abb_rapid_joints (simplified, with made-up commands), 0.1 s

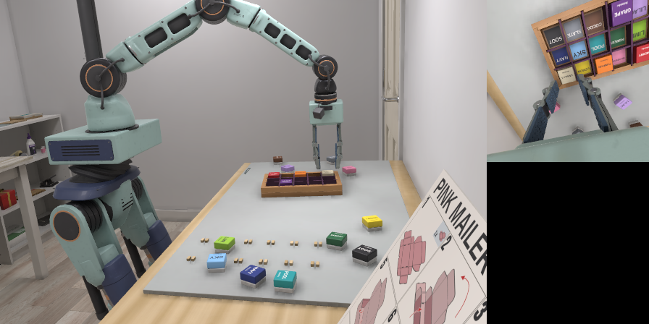R joints -18 57 -3 71 8 51 -83, 623 190 78, 0 7 -100, -100 -8 0, 44. Torso joints 423. Base. Camera 706 -1052 401, -26 93 -24, 97 25 -8
MoveAbsJ [-17.8,57.1,-3.1,70.8,8.2,51.5,-83.4], v10, fine, tool0;
g_MoveTo 44.0;
Set_torso [422.8];
Set_base [0.0,0.0,0.0];

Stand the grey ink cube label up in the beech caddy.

MoveAbsJ [-22.5,57.3,-5.4,68.5,10.0,52.5,-71.4], v200, fine, tool0;
Set_base [0.0,-0.1,0.0];
